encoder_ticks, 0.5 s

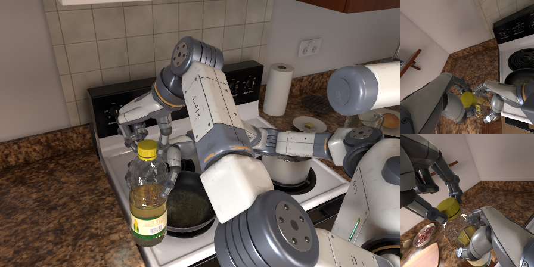R joints 61 27 -44 110 49 -63 92, 508 57 1214, 8 87 -48, 100 -10 0, 65, tips 15 5 125, 21 82 125, 4 87 125, -13 89 121, -27 85 110. L joints 126 23 -89 77 92 -87 47, 503 47 1309, 0 1 -100, -99 14 0, 30, tips 16 -24 124, 24 -67 125, 5 -70 125, -10 -42 56, -22 -42 51. Torso joints 651. Camera 283 492 1664, 21 -81 -55, -96 -28 4
2742,2357,1552,3297,2608,1334,3091,65,15,5,125,21,82,125,4,87,125,-13,89,121,-27,85,110,3483,2312,1033,2924,3097,1059,2584,30,16,-24,124,24,-67,125,5,-70,125,-10,-42,56,-22,-42,51,651

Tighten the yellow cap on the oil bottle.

2774,2348,1579,3107,2972,1377,2695,50,20,43,118,21,62,122,4,76,123,-12,84,121,-27,86,110,3365,2342,1179,2786,3286,1078,1945,14,17,-57,111,22,-49,119,5,-53,118,-11,-43,56,-21,-41,51,652
